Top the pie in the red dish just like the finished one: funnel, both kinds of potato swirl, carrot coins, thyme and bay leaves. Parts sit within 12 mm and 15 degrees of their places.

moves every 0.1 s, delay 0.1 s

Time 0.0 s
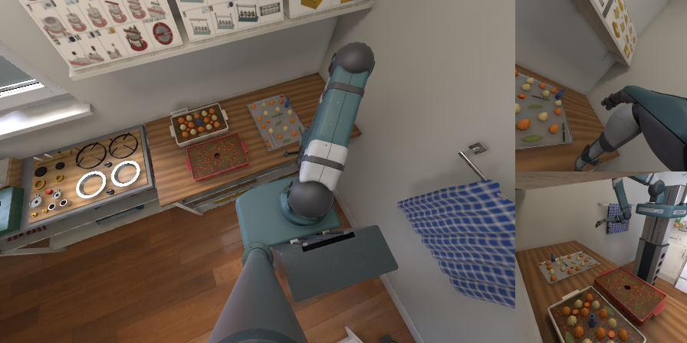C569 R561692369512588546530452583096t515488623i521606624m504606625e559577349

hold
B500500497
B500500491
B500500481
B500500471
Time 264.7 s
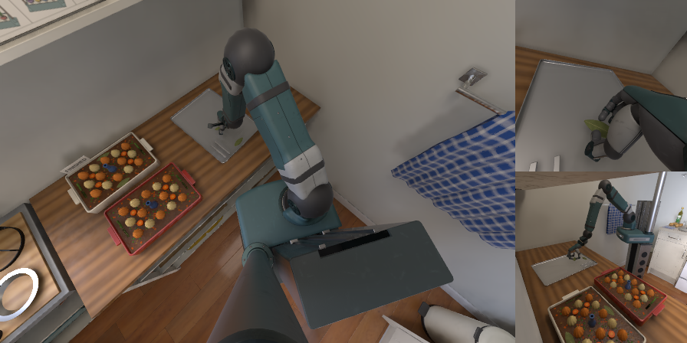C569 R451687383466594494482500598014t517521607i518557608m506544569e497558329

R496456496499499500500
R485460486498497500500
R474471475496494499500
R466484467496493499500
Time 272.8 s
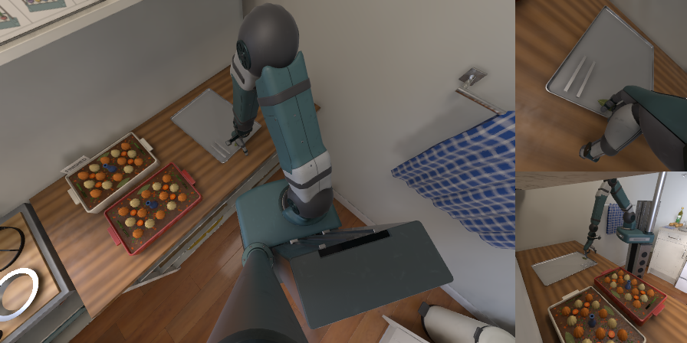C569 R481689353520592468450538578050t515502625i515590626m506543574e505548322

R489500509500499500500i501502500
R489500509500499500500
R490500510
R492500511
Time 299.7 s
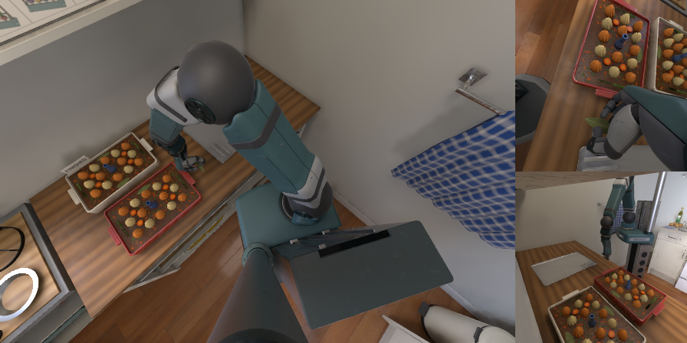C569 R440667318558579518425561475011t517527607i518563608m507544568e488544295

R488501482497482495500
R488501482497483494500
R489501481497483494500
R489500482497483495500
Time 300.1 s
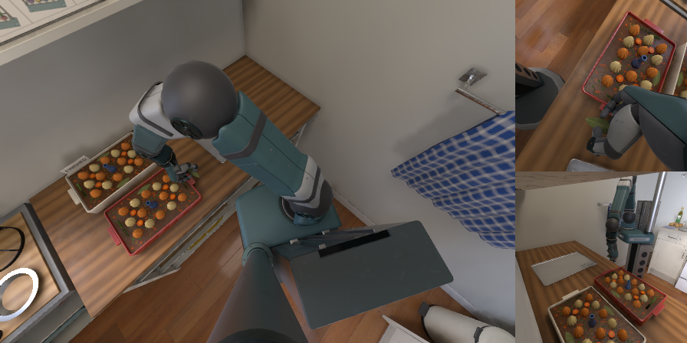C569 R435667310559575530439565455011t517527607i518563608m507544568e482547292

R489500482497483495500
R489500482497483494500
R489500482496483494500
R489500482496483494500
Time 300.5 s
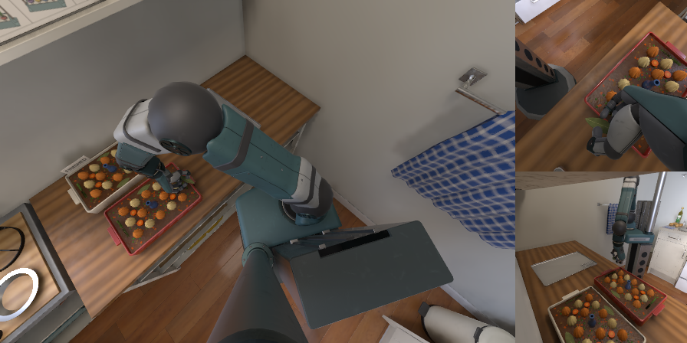C569 R430667302555572542459567438011t517527607i518563608m507544568e476551288

R489500481496483494500
R489501481496483494500
R489501482496483494500
R489500482496483494500
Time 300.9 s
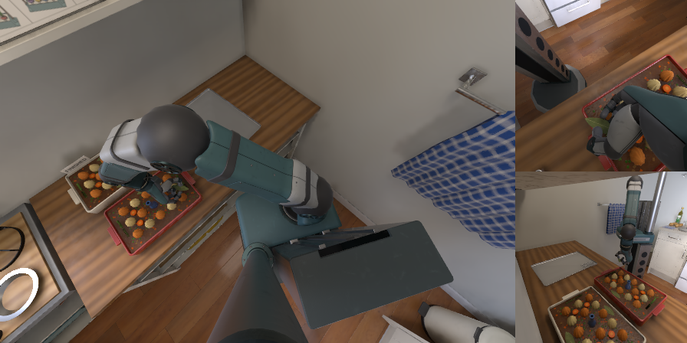C569 R425667294550570551483566427011t517527607i518563608m507544568e470556283

R489500482496484494500
R488500481495484494500
R488500481495483494500
R489500481495484494500
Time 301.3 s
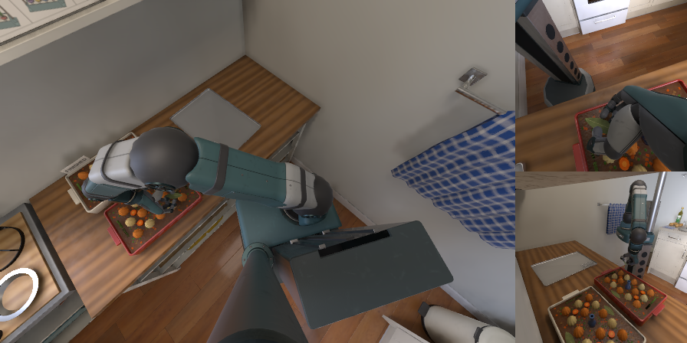C569 R419667286542570558508561421011t517527607i518563608m507544568e465562278

R489500481495484493500
R488500481495484493500
R488500481494484493500
R489500482495486493500
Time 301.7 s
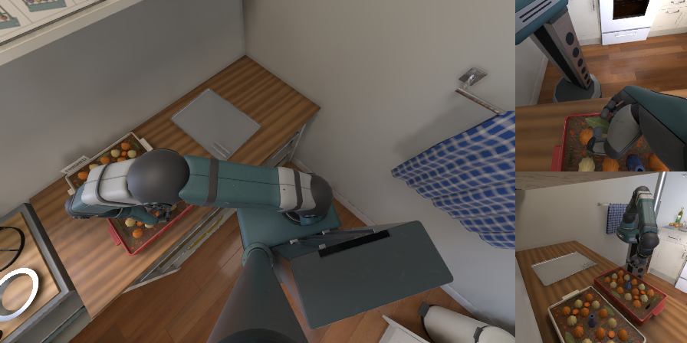C569 R414667278534571562533553421011t517527607i518563608m507544568e460570272

R493500489497491496500
hold
hold
R501500500
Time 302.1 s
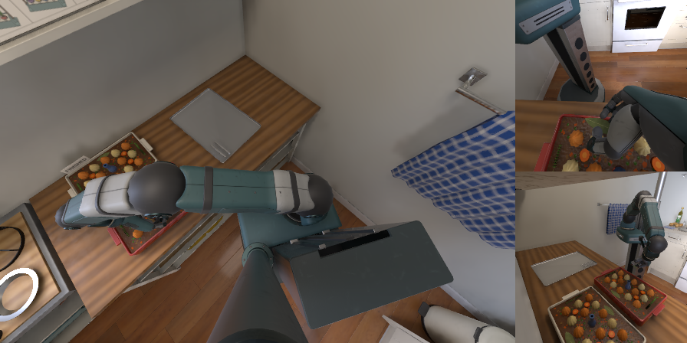C569 R411667274531572562544547424011t517527607i518563608m507544568e458576269

R499500498500499499500
R494502492498494497500
R490505485495489494500
R488512482494486493500
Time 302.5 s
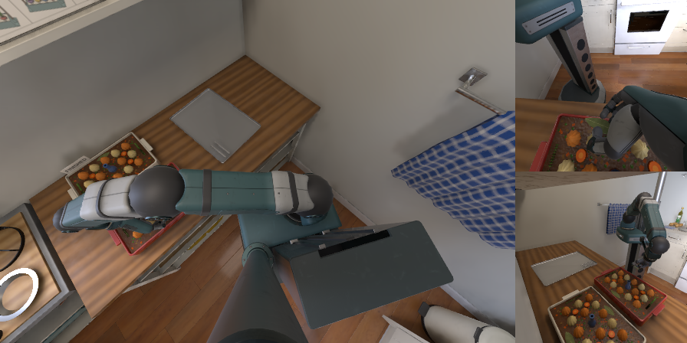C569 R409667271530572563550544425011t517527607i518563608m507544568e457578268

R489520483495487493500
R493527488496492495500
R497530493498496498500
R499525497
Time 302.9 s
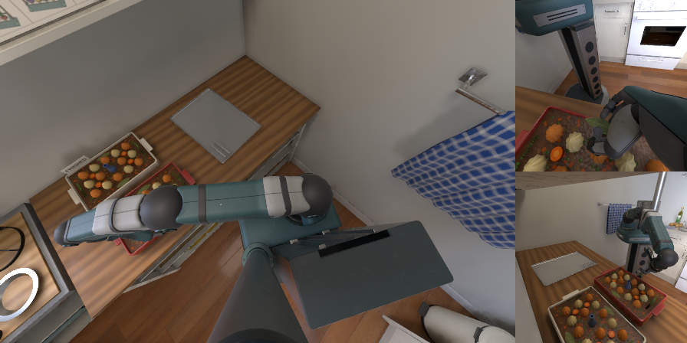C569 R406677266527574562564534432011t517527607i518563608m507544568e452594263

R500517499
R500511500
R500508500
hold
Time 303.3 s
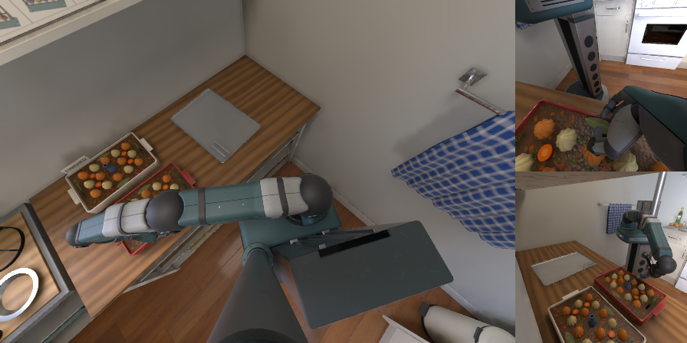C569 R405684265526574562565534432011t517527607i518563608m507544568e451601263

Rt500501499i500498500
Ri500499500
Rt500499500i500501500
Rt500496501i500503500
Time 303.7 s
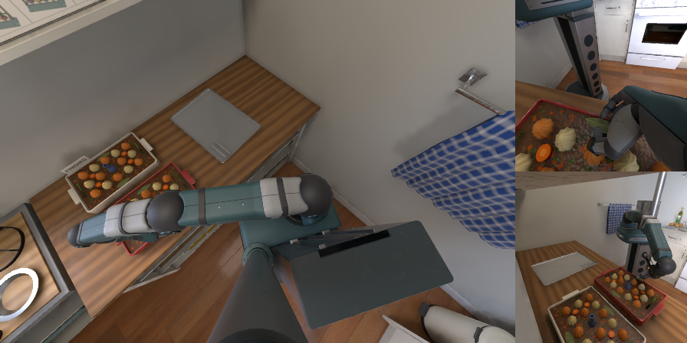C569 R405685265526574562565534432011t517527606i518563608m507544568e451602263

Rt499495501i499504499
Rt499498500i499505500m500500502
Rm500500504
Rt500501499m500500505
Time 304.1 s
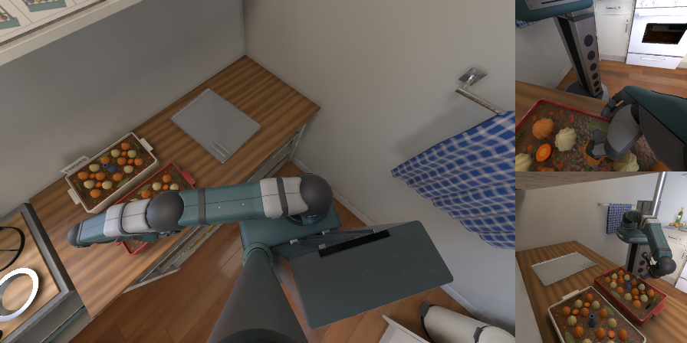C569 R405684265526574562565534432017t517523607i517568608m507543569e451602263

Ri500501500
hold
hold
R501492500
R501482501
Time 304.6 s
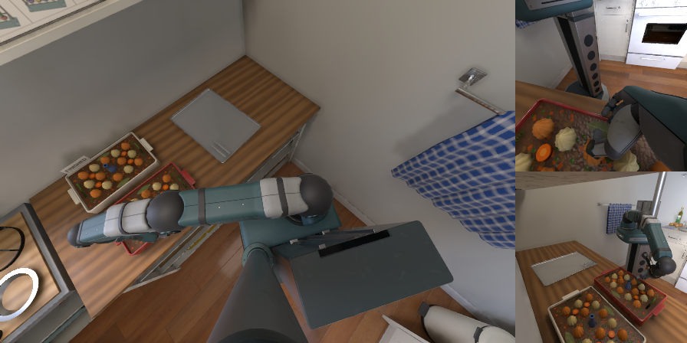C569 R405684265526574562565534432017t517524606i517569608m507543574e451602263

R501471501m500500501
R500463501t499495500i499506499
R500458501501502501500t498487506i498513505
R501457502502504503500
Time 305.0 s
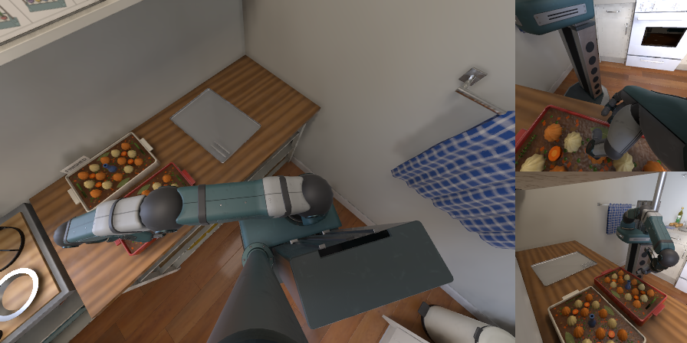C569 R405673265526574562565534432019t516523606i517571608m507543574e453593263

R501464505504508506500t499493504
R501474507506512509500
R501483508506513510500t500499501
R501487508506514510500
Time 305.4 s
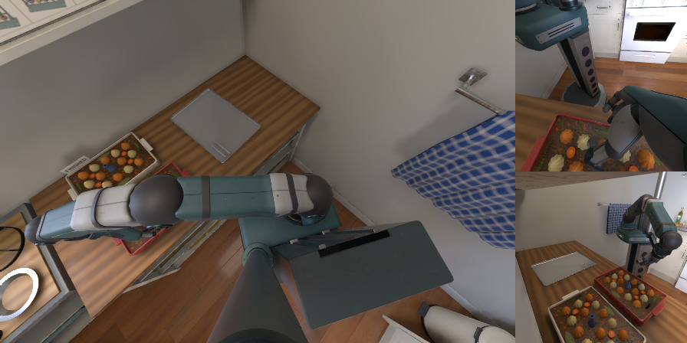C569 R406658267526573563553544427036t515512612i515582613m507543574e457579265

R501490508506514510500
R501492508505514510500
R501493509505515510500
R502494509504515510500
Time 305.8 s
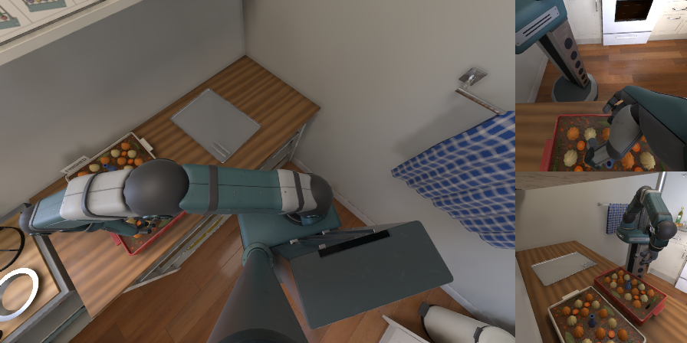C569 R406654270529572563530556423037t515511613i515582613m507543574e462569267

R502495509504515510500
R501495509503515510500
R501496508503515510500
R501497508503515510500
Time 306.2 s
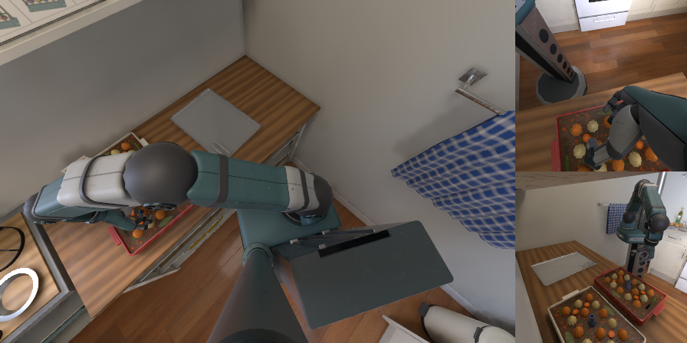C569 R407651274532573561503563423037t515511613i515582613m507543574e467560270

R501497509502516510500
R501497509502516510500
R501498508502515509500
R501498508501515509500
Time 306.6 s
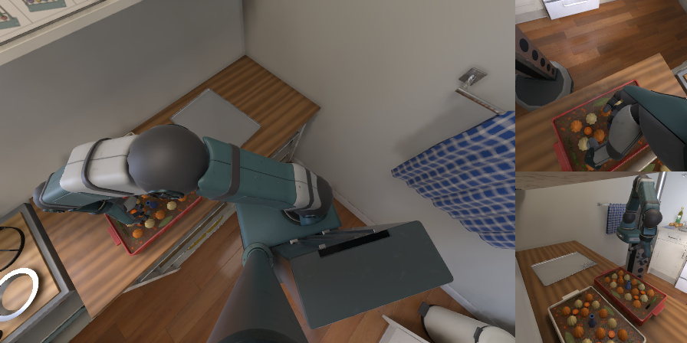C569 R407650277535576555476564427037t515511613i515582613m507543574e472554273

R502498509501516509500
R502498509500516510500
R502499509500516510500
R502499508500516509500
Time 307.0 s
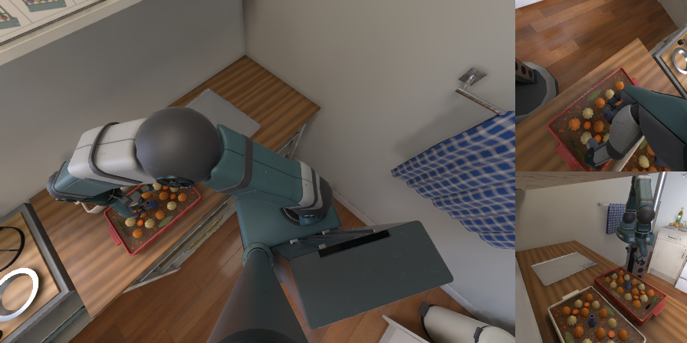C569 R408650281537580547451560437037t515511613i515582613m507543574e478548275

R502499508499516509500
R502499509499515510500
R502499509499515510500
R502499509498516509500
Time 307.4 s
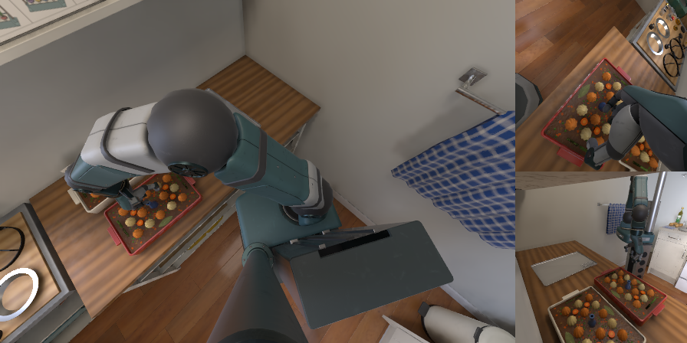C569 R409650284535586538429551451037t515511613i515582613m507543574e483543277

R502499509498516509500
R502499509498515510500
R502499509497515510500
R502499509497515510500
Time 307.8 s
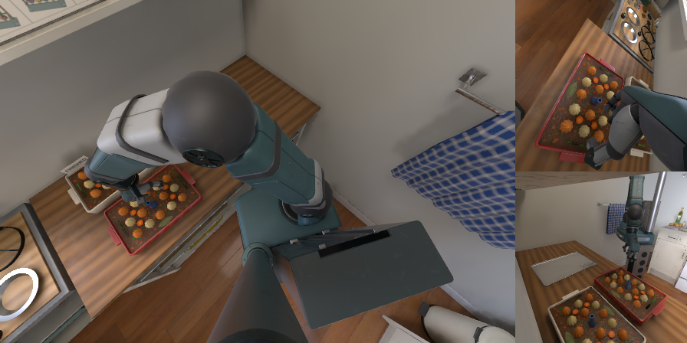C569 R409650287531591527413539468037t515511613i515582613m507543574e489540279

R503499509497515510500
R503499509496515510500
R503500509496515510500
R503500509496515510500
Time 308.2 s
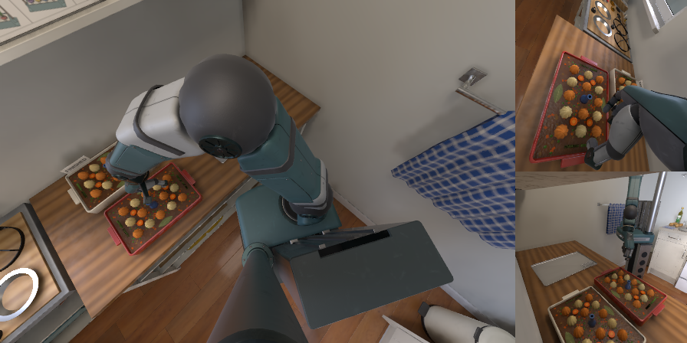C569 R410650291522596516404524488037t515511613i515582613m507543574e494537280

R503500509495514510500
R503499509495514510500
R503500508496512509500
R503500507496509508500
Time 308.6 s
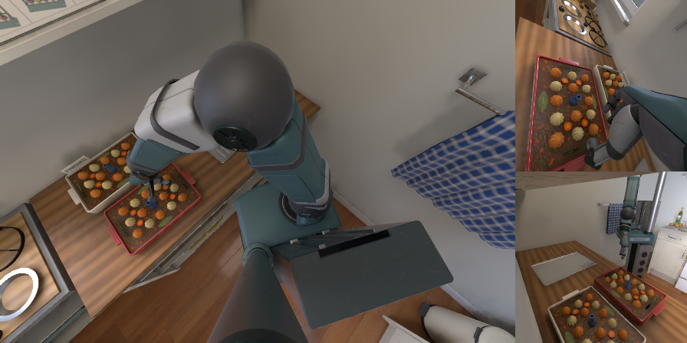C569 R410650294509599505401509508037t515511613i515582613m507543574e498535281

R502500505497507506500
R501500504498505504500
hold
hold
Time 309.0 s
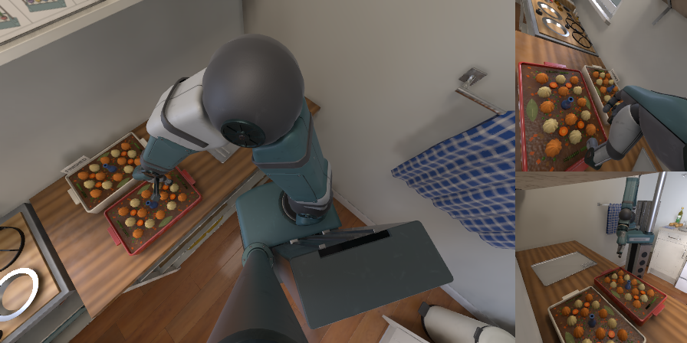C569 R411650296500600500402500519037t515511613i515582613m507543574e500534282

hold
hold
hold
hold
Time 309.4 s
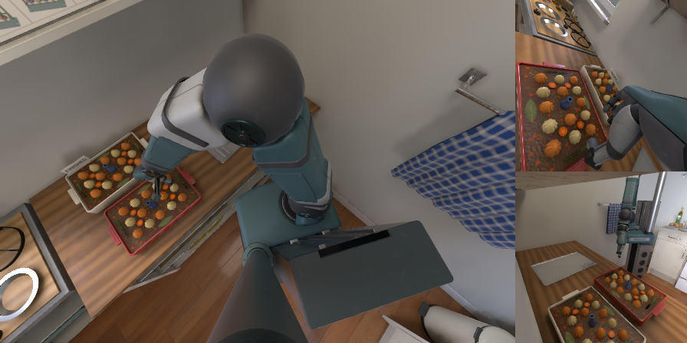C569 R411650296500600500402500520037t515511613i515582613m507543574e500534282

hold
hold
hold
hold
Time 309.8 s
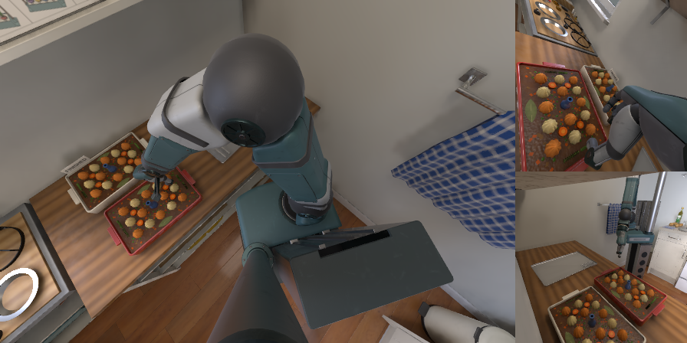C569 R411650296500600500402500520037t515511613i515582613m507543574e500534282

done
